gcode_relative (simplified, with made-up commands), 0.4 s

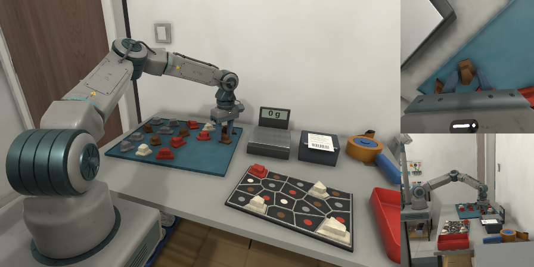R 657 -139 34, 0 1 -100, -84 55 0, 45. Base. Camera -179 -363 455, 84 33 -43, 36 -93 -1

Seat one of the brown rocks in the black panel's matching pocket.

G91 G1 X-0.1 Y0.2 Z-3.1
